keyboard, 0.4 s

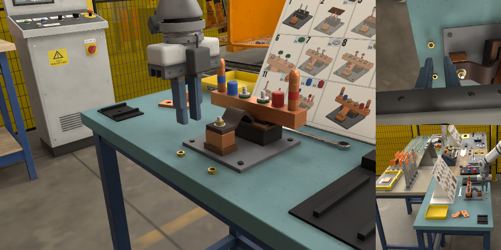R -11 194 545, 0 100 -1, 79 0 61, 17. Base. Camera 1120, -2 36 93, 100 6 0

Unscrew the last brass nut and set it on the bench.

> d24 r16 e45
